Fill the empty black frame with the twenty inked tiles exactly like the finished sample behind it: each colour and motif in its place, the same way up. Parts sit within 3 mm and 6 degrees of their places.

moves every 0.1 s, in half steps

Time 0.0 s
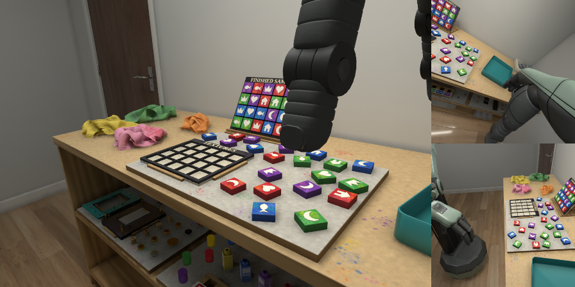C520 R524507284500600500587500550115t519487648i527625649m505626650r484626645e432489300

hold
Rm500498500
Ri497500500m500477498r500488501
Ri495500500m501448482r500451492
Ri493500499m502436455r502430465
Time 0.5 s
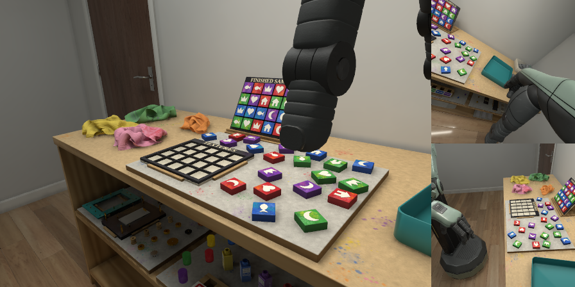C520 R524507284500600500587500550098t519487648i523624649m506584639r483590643e432489300

Rm502455450r503442438
Rm502481465r503474446
Rm501496487r501495471
Rm500499492
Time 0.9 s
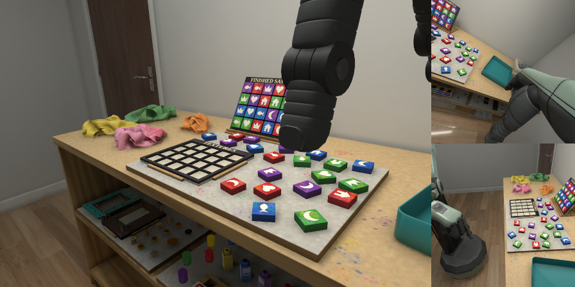C520 R524507284500600500587500550081t520487647i520621650m508553595r486548581e432489300

Ri500501500
R499502504t500503501i500497500
R496504507500502500500t500507501i500493500
R492512519500504500500t500510501i500491500
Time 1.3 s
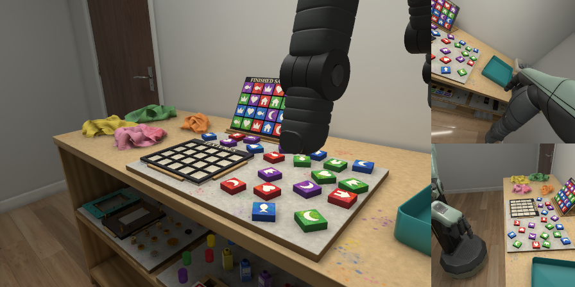C520 R524508286500600500587500549072t520492649i520615650m507552590r487548580e432490300

R488520530500506500500t500511500i500491500
R483526541500510500500t500510500i500490500
R480530547500512500500t500510500i500490500
R479532551500512500500t500510500i500489500
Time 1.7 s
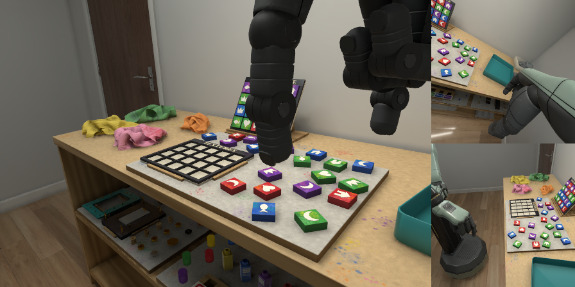C520 R520514295500600500591500542053t520505649i520602650m507552590r487548580e427498306

R479532551500512500500t500511500i500490500
R479534551500510500500t500511500i500495500
R480534549500510500500t500509500i500495500
R480532549500512500500t500501500i500496500m500500499r500500499
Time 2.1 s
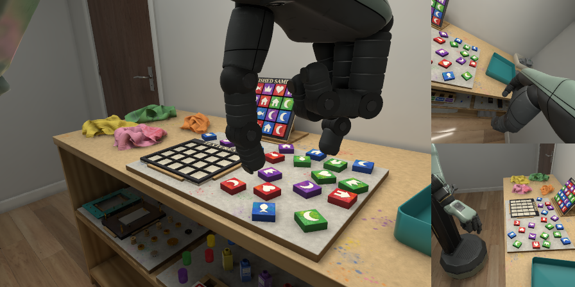C520 R515521306501600500594499534036t520518649i520594650m507552590r487548580e420507315

R479532551500512502500t500501500i500493500m501500496r500500496
R479534551500510502500t500501500i500499500m501500500r500500499
R482534549500510500500i500499500m500500501r500500501
R480532549500512500500t500503500i500502500
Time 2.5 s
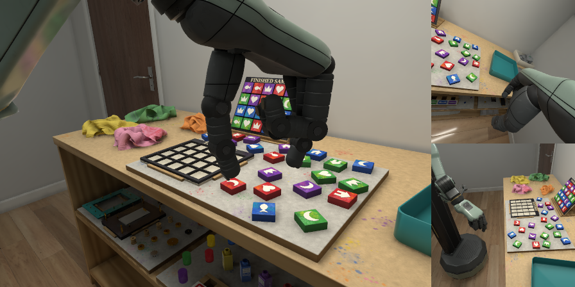C520 R511529317500600500597500526034t520518649i520591650m508552589r487548579e412514322

R479532551500512500500t500502500
R479532551500512500500
R479534551500512500500
R480534549500510500500
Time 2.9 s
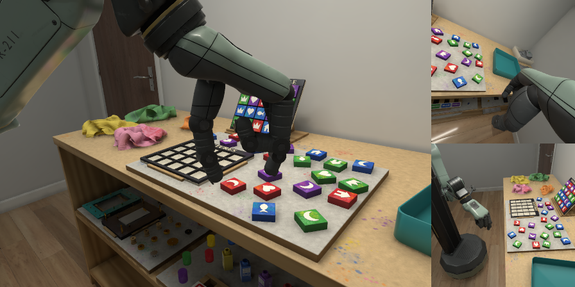C520 R506536328500600500599500516033t520520649i520592650m508552589r487548580e404520330

R480532549500510500500
R480530547500512500500
R483528543500510500500
R487522532502506500500
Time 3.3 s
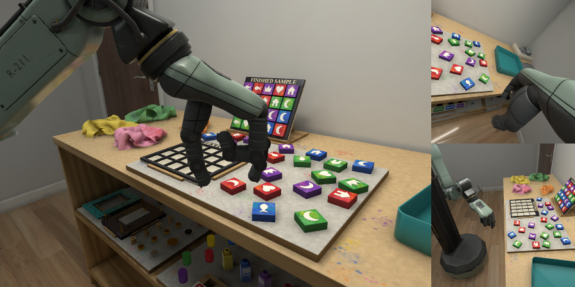C520 R502542338500600500600500509033t520520649i520592650m508552589r487548580e396524335

R492514519502504500500
R496506507
hold
R500500502
hold
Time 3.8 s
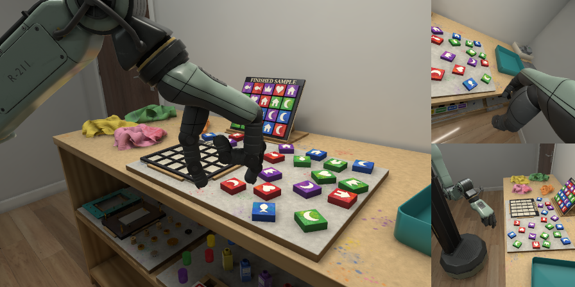C520 R501544339500600500600500507033t520520649i520592650m508552589r487548580e395524336

hold
R500494500
R500480500e500482500
R500464500e500464500
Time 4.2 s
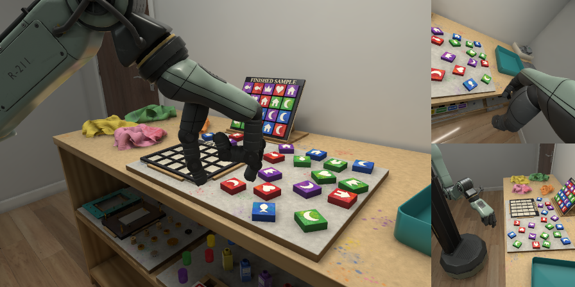C520 R501542339500600500600500507033t520520649i520592650m508552589r487548580e395523336

R500456500e500456500
R500460500e498458500
R500470500e498466500
Re498484500
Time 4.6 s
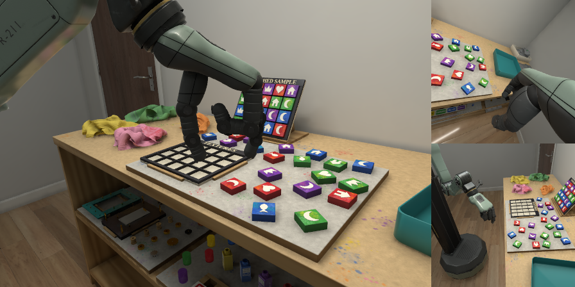C520 R501533339500600500600500507033t520520649i520592650m508552589r487548580e395514336

hold
R500500500
hold
hold
B500500499
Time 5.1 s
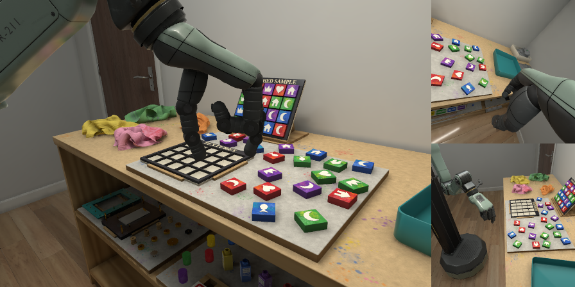C520 R501533339500600500600500507033t520520649i520592650m508552589r487548580e395514336

B502500493
B505500480
R500500498 B508500467
B511500456
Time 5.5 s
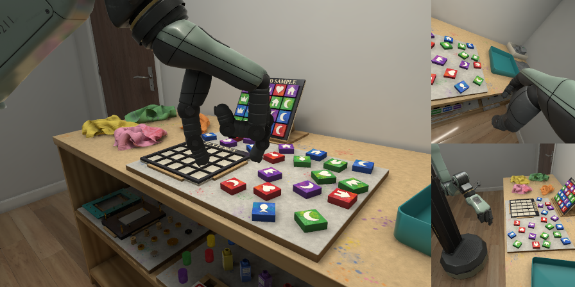C520 R503533331500600500600500502033t520520649i520592650m508552589r487548580e397514334

B513499448
R500500498 B514499444
R500500498 B514499445
B513499450
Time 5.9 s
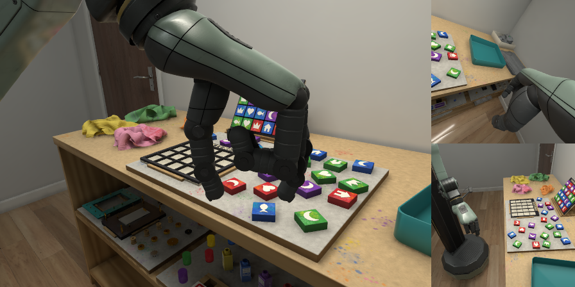C520 R507533307500600500599500486033t520520649i520592650m508552589r487548580e402514327

B511500457
B508500468
B505500481
R500498502 B504500493
